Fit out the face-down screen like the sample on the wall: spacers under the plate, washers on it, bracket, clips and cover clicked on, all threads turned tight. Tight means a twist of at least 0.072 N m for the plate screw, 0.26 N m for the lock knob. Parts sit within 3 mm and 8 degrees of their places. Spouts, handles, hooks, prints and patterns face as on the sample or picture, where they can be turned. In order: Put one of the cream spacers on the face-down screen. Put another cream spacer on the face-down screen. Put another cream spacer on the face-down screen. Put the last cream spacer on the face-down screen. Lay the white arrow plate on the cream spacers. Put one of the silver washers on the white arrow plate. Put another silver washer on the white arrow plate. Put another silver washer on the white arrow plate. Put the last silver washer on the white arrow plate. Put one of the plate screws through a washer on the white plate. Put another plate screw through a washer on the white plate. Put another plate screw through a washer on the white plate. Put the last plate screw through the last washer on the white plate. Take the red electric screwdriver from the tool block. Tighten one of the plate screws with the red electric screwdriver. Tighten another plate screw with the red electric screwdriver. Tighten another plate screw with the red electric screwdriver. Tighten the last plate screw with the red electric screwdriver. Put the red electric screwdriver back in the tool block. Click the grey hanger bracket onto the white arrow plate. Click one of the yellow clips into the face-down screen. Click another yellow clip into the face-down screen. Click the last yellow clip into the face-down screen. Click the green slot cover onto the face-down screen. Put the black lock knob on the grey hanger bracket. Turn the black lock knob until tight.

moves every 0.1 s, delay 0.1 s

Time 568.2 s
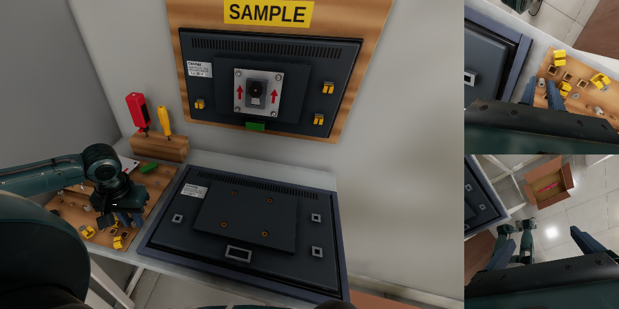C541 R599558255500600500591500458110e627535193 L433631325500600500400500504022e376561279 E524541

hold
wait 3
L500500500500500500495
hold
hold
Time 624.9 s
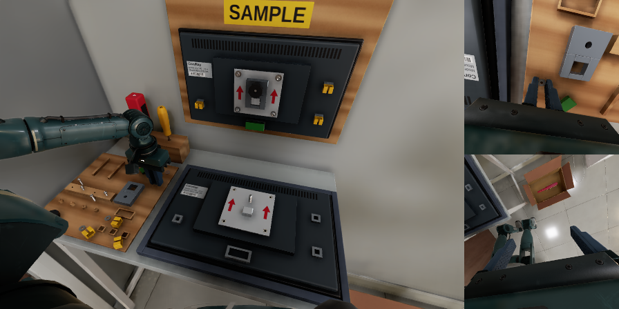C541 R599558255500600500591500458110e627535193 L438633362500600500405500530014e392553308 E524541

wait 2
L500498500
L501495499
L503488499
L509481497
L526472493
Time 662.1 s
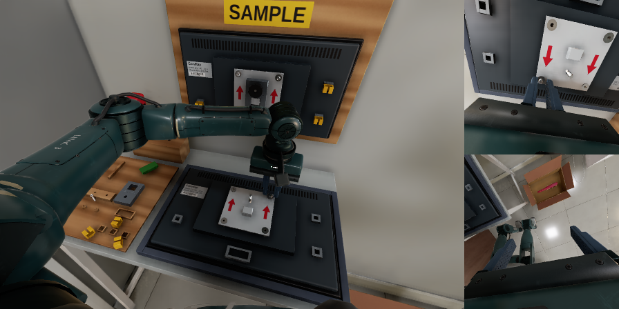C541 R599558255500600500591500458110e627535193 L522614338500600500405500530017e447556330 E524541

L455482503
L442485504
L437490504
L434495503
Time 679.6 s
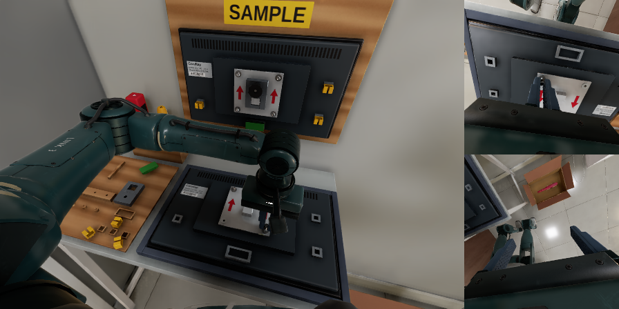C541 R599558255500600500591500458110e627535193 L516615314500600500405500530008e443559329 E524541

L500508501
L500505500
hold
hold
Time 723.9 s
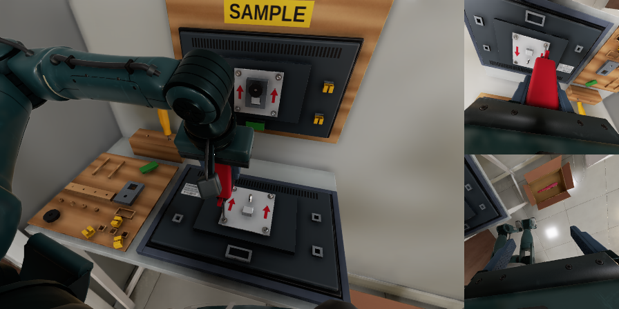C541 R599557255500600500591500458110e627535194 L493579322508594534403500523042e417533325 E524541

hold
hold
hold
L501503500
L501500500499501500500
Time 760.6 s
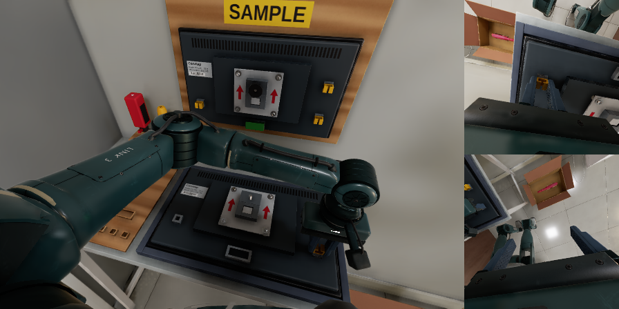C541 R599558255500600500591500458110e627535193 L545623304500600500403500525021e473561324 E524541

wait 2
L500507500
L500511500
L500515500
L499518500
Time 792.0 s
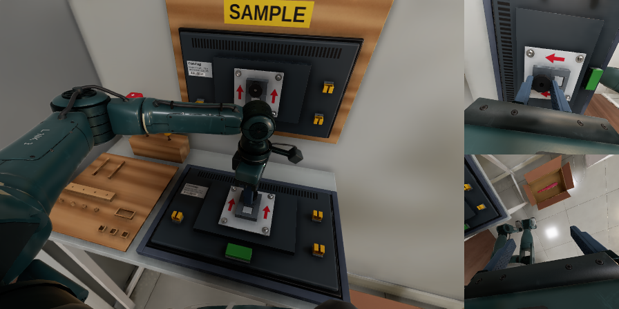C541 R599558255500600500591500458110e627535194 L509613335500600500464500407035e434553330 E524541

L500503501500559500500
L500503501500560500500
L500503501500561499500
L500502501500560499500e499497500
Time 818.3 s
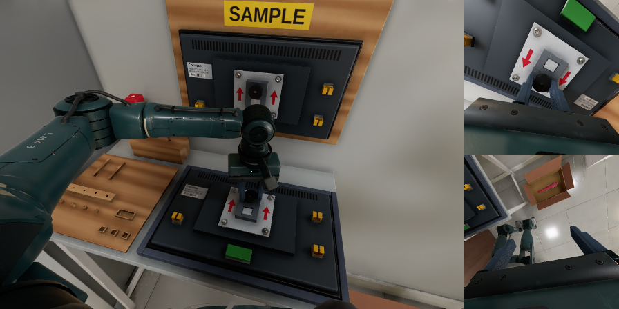C541 R599559255500600500591500458110e627535193 L509615335500600500400500497033e434555329 E524541

hold
L500500500500513500495
L500500500500534500500
L500500500500549499500e500494501
L500500500500554499500
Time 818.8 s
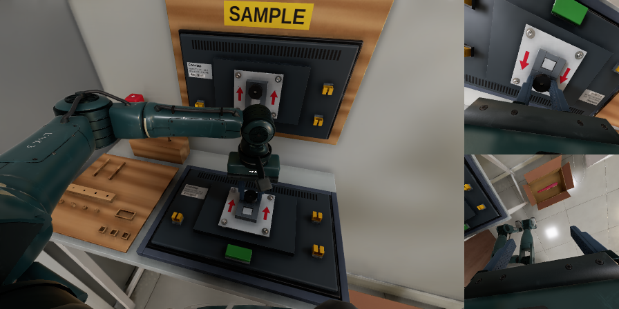C541 R599559255500600500591500458110e627535193 L509615335500600500402500519033e434555329 E524541

L500500500500555499500
L500500500500555499500
L500500500499554499500e501494501
L500500500499555499500
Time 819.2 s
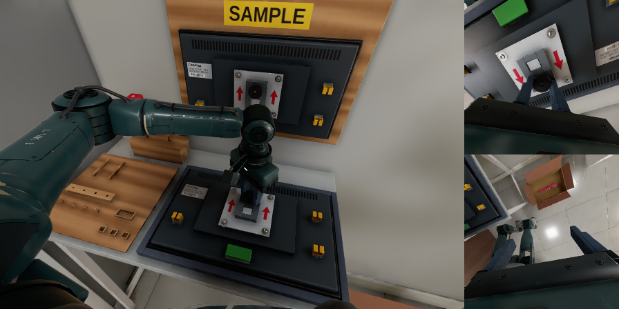C541 R599559255500600500591500458110e627535193 L509615335500600500445499584033e434553330 E524541

L500500500500555499500
L500500500500555499500
L500500500499555500500
L500500500500555500500e502494501
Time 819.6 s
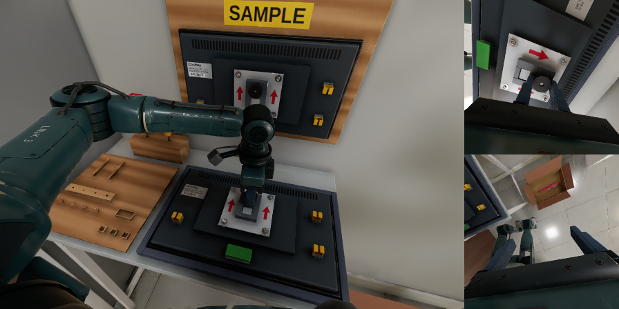C541 R599558255500600500591500458110e627535193 L509615335500600500522500597033e434551330 E524541

L500500500500555499500
L500500500499555500500
L500500500500556500500
L501500500500558499500
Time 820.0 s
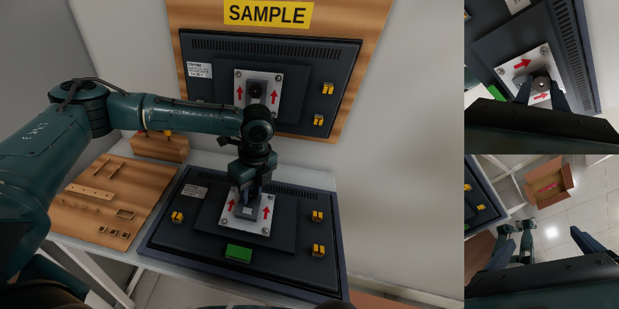C541 R599558255500600500591500458110e627535193 L509615335500600500584500554035e434549330 E524541

L500500500500545499500e499496500
L500500500500523500500
hold
hold
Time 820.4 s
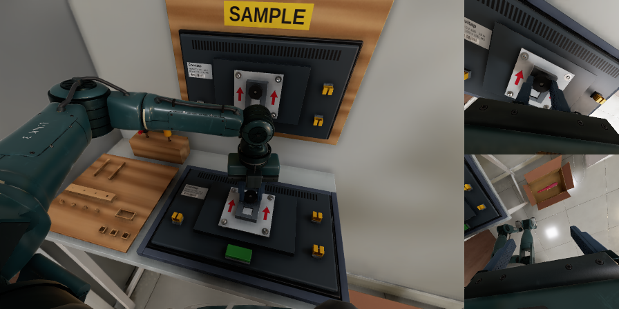C541 R599559255500600500591500458110e627535193 L509615335500600500600500497033e435549330 E524541

L500500500500502500494
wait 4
L500501500
hold
hold
L500501500500502500512
hold
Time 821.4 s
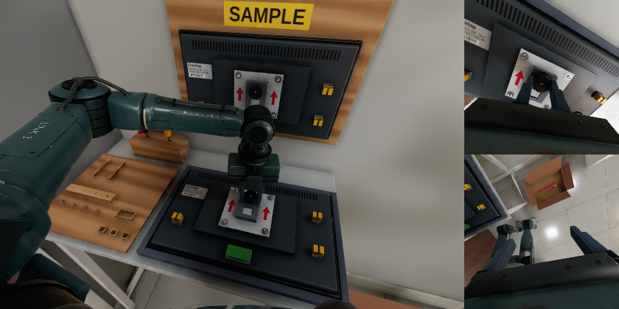C541 R599559255500600500591500458110e627535193 L509615335500600500600500496034e435549330 E524541

hold
hold
hold
hold
L500492500
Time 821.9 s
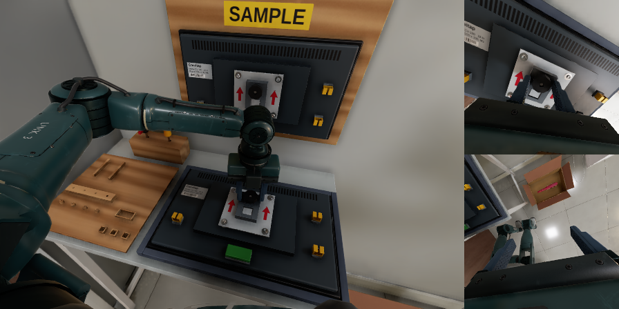C541 R599559255500600500591500458110e627535193 L509616335500600500600500495045e435549330 E524541

L499481500500499500500
L496467500500496500500
L491458498500493500500
L483454497500490500500
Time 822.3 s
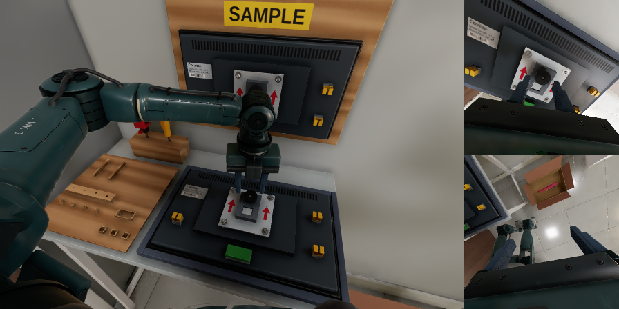C541 R599559255500600500591500458110e627535193 L507605335500600500600500499045e433546330 E524541

L475458495500486500500e476480494
L467465494500483500500e467481490
L462472494500482500500
L458479493499482501500
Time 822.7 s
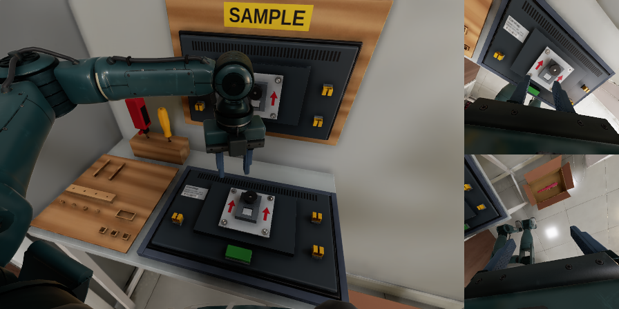C541 R599559255500600500591500458110e627535193 L496589332501600501598499520045e423538328 E524541

L459483493499483501500
L467490494500487501500
L479495496500491500500
L490498498
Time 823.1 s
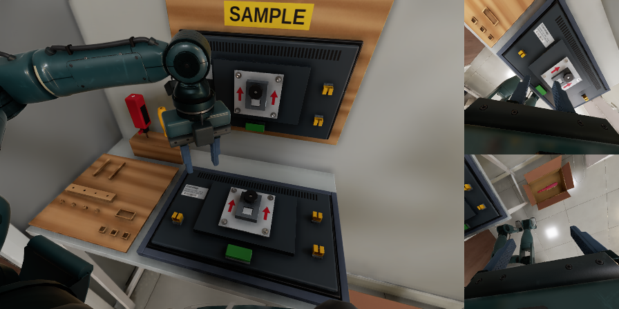C541 R599559255500600500591500458110e627535193 L481582330500600500591500541045e408536320 E524541

hold
L500500500500500501500
hold
hold
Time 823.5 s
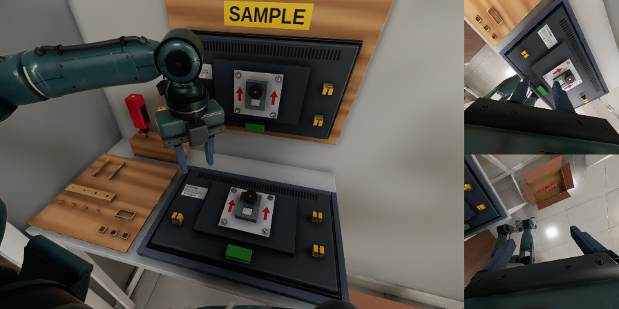C541 R599559255500600500591500458110e627535193 L479582329500600500590500543045e405536319 E524541

hold
hold
hold
hold
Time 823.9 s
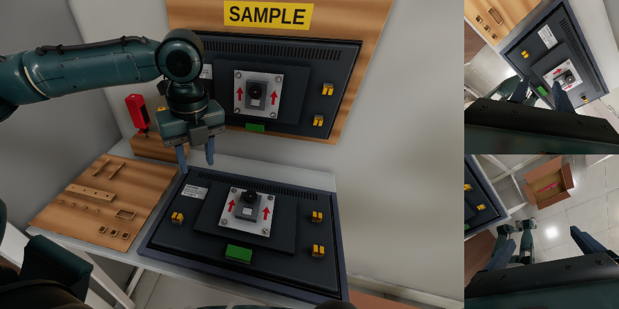C541 R599559255500600500591500458110e627535193 L479582329500600500590500543045e405536319 E524541

hold
hold
hold
hold
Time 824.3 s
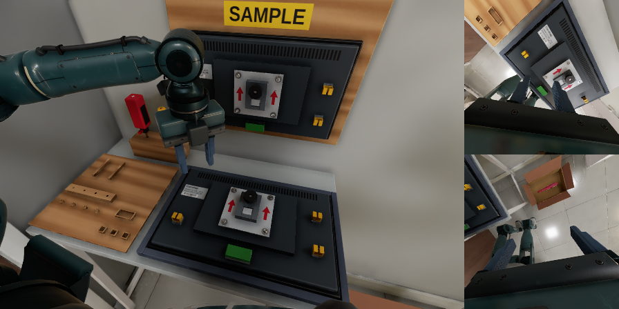C541 R599559255500600500591500458110e627535193 L479582329500600500590500543045e405536319 E524541

done
